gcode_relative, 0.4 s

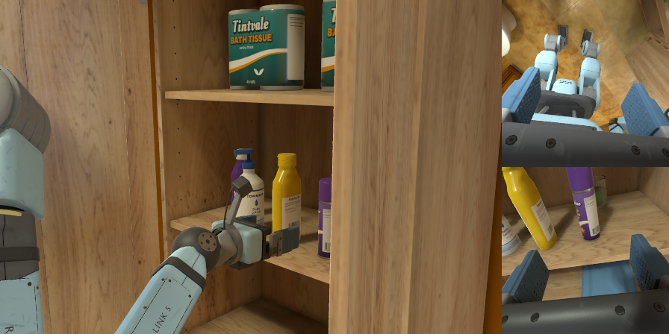R 319 -630 99, 70 -71 -5, -71 -71 0, 94. L 430 -47 310, 0 0 -100, 0 -100 0, 94. Camera -511 -592 378, 98 0 -19, -1 -100 -1

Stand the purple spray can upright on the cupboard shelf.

M2
